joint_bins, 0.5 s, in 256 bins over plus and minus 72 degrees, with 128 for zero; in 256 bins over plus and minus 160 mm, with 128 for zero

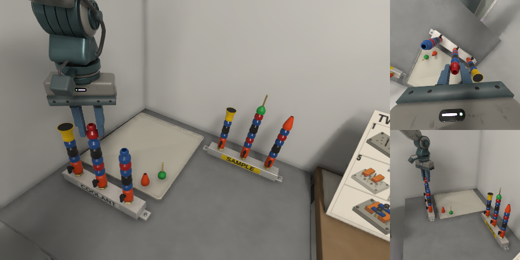R joints -21 12 -3 125 1 43 -13, 424 120 1041, 0 0 -100, -51 86 0, 24. Torso joints 580. Base. Camera 133 -151 1335, 79 14 -60, 27 -95 14

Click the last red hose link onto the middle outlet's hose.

128 131 128 129 128 125 128 1 128 128 128 128
